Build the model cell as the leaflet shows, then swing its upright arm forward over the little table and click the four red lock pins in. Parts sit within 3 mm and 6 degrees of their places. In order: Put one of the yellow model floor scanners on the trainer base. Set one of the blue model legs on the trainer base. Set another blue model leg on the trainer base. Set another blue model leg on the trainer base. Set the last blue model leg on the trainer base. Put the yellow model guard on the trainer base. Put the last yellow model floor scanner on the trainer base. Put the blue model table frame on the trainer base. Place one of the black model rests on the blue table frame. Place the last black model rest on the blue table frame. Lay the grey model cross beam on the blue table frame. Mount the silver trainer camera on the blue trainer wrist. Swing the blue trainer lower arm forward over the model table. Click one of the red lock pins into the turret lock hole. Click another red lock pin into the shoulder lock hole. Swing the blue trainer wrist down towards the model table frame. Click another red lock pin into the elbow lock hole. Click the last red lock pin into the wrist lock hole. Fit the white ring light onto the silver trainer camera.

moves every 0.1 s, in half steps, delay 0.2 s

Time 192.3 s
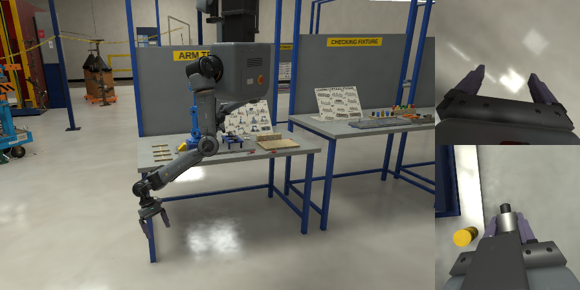C519 R472674794447585501468479592041e559580750 L430703539535591476430508429094e488608568

R500500500500500500490
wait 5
R500490500
R500476500
R502456500502502502500
R502440496506504504500
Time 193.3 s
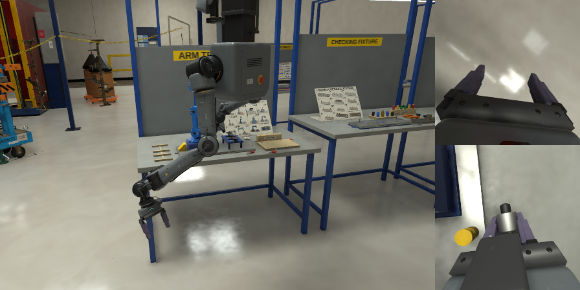C519 R472672794447585501468479592040e561579751 L430703539535591476430508429094e488608568

R505428490519510509500
R505420484529518516500
R506416473536522519500
R506412469538524521500e587476485
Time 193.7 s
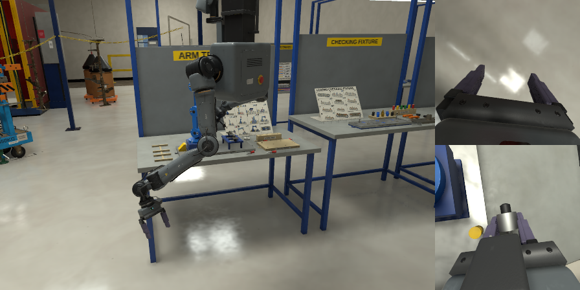C519 R473657792443580516477465591040e578576750 L430703539535591476430508429094e488608568

R507416467534520519500
R510428469525516516500
R506448477515510509500
R503470486506504504500
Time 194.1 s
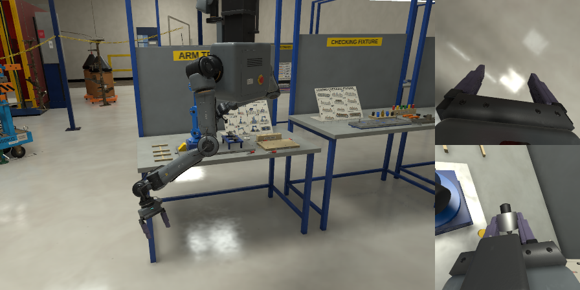C519 R475639785437565543497442582040e593571748 L430703539535591476430508429094e488608568

R502484494
hold
hold
hold
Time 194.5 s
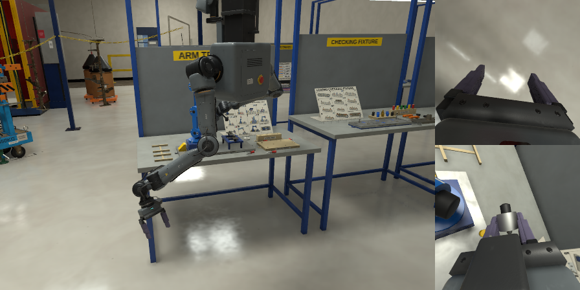C519 R476634783437563546499440580040e595570748 L430703539535591476430508429094e488608568

R498500500
hold
hold
R498500500
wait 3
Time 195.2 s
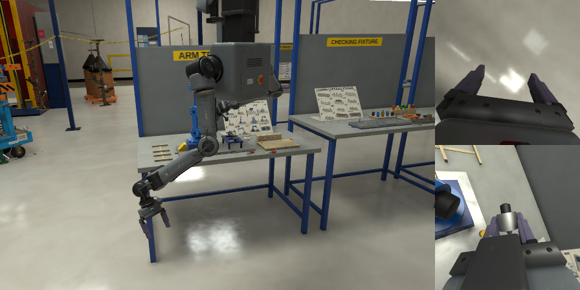C519 R475634783437563546499440580040e595570748 L430703539535591476430508429094e488608568

B499501498
B497506490
B493514478
B490522465
B486530453
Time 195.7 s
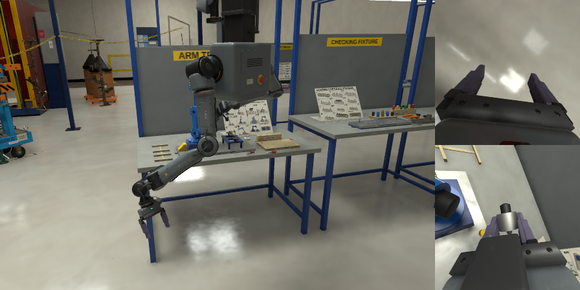C519 R477634783438563547500440580040e596570746 L429703540535591476429508430094e487608567

B484536443
B482541435
B481545430
B480547426
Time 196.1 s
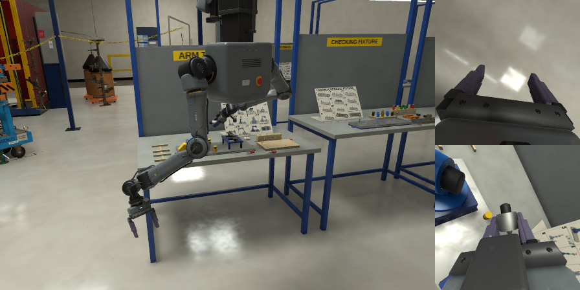C519 R497634774446563556513440579040e611570714 L411703541530591470419508443094e470608558

B480547426
B480546427
B481543431
B483539438
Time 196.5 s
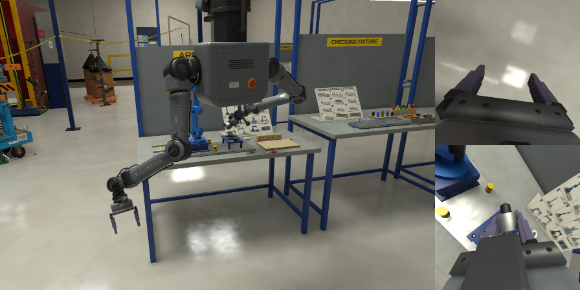C519 R523634755460563567530440574040e620570671 L387703548523591464408508462094e448608551

B485533447
B488527457
B491520468
B495511481
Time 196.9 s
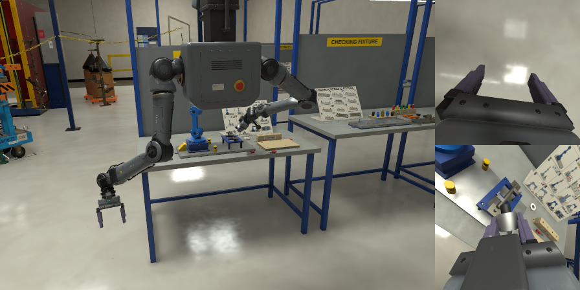C519 R540635737472563573543440568040e620570639 L368703557516590461402508479094e431608550

hold
R504498504
hold
hold
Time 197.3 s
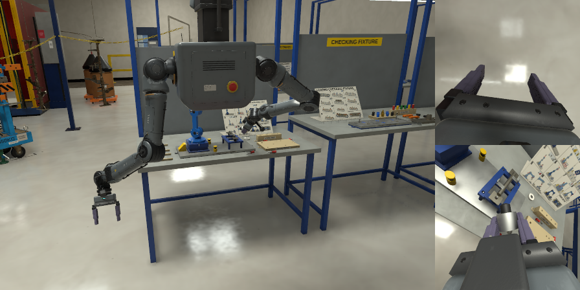C519 R544634732476563574546440565040e620570633 L364703561514591460402508484094e428608550

hold
hold
hold
R491494493502500498500
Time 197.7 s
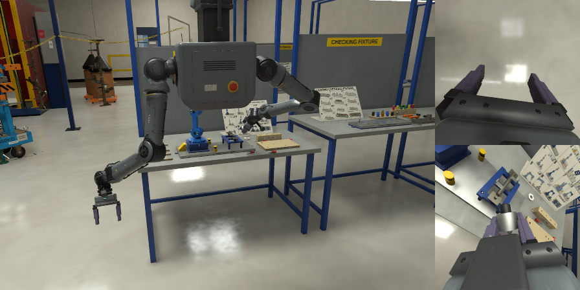C519 R544635732476563574546440566040e620570634 L364703561514591460402508484094e428608550

R481488483504498496500
R464472473509496491500
R447456468517492485500
R435438471524488478500
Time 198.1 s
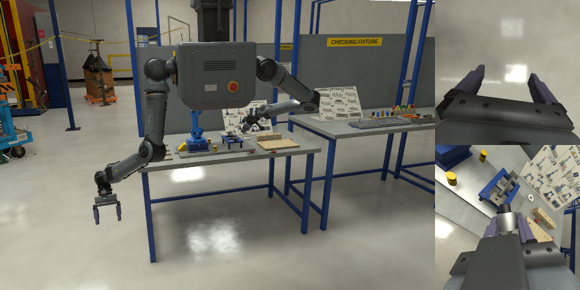C519 R542633731477562575545439565040e620570633 L364703561514591460402508484094e428608550

R430426478530484474500
R429418486532480471500
R429416492533478467500
R430414498533478465500
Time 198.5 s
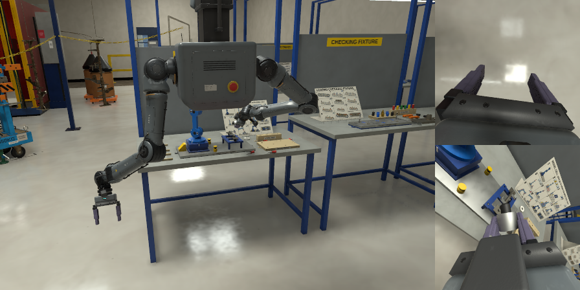C519 R527618724478550583525420555040e615576635 L364703561514591460402508484094e428608550

R430414502533476463500
R430412508531474459500
R433412509529474458500
R435414511525476456500e458494558
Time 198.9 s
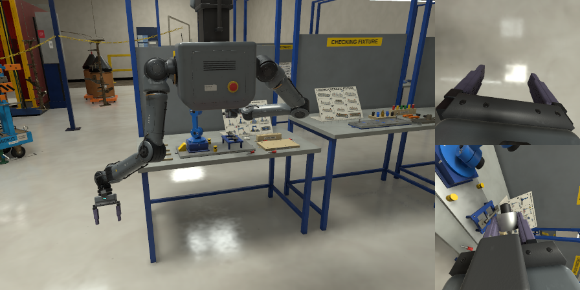C519 R513602723474537589498408538040e608581640 L364703561514591460402508484094e428608550

R435414513520478452500
R435414515516478451500
R435416517514480449500
R439418521510484447500
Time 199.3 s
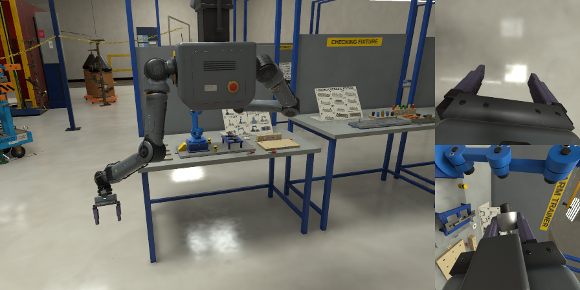C519 R499583725469530590461409517040e598580652 L364703561514591460402508484094e428608550

R442418523506488445500
R444420525504490446500
R444422527502492446500
R444422531500494448500
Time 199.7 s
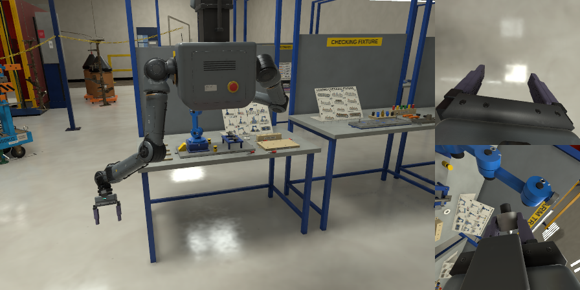C519 R485564730471535589427432503040e583578664 L365703561514591460402508484094e428608550

R445420535500496448500
R443424537498498452500
R443430539496500456500
R445452543495498460500
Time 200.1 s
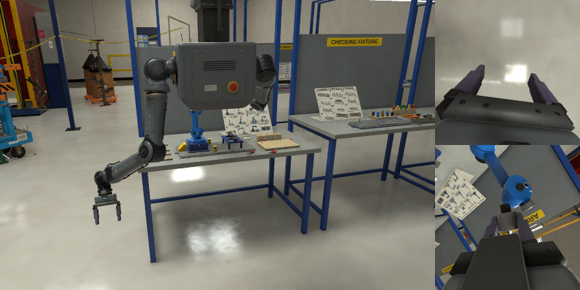C519 R473547736483544588406467499040e556574674 L364703561514591460402508484094e428608550

R449476542495498468500
R466502529499500482500
R485518513501500492500
R496518504
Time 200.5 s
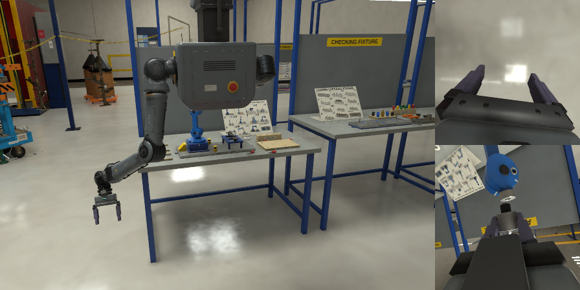C519 R460536746498550586400498499040e534557680 L364703561514591460402508484094e428608550

hold
hold
hold
R504502500
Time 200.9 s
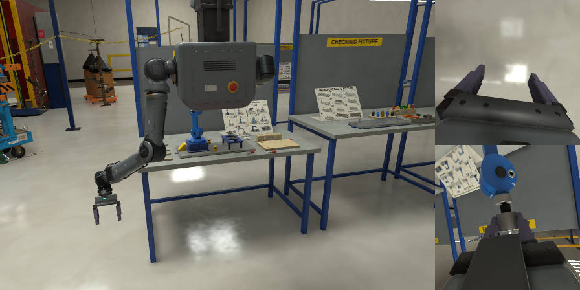C519 R459539747499550587400500499040e535558680 L364703561514591460402508484094e428608550

R506504500502500500500
R504508500
R502516500
R502526500
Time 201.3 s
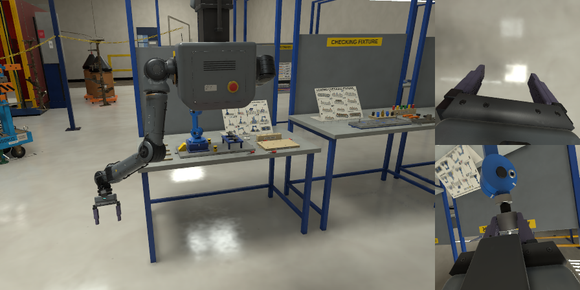C519 R459539747499549587400500498040e536558680 L364703561514591460402508484094e428608550

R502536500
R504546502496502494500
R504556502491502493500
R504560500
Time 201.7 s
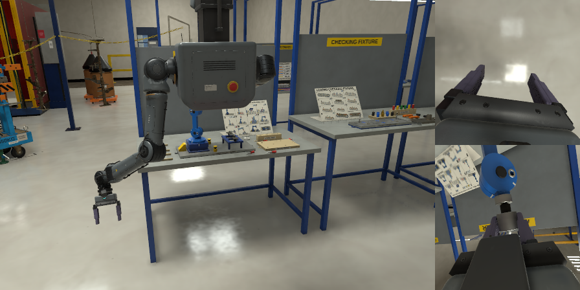C519 R459539747498546589400499498041e538558680 L364703562514591460402508484094e428608550

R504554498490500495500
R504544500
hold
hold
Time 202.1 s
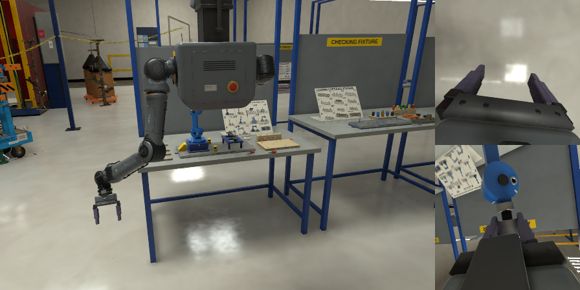C519 R459543747499548588400500499041e538560680 L364703562514591460402508484094e428608550

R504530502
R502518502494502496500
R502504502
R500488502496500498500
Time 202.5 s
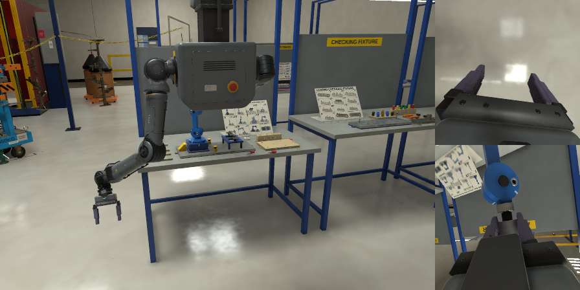C519 R459543747499548588400500499040e538559680 L364703562514591460402508484094e428608550

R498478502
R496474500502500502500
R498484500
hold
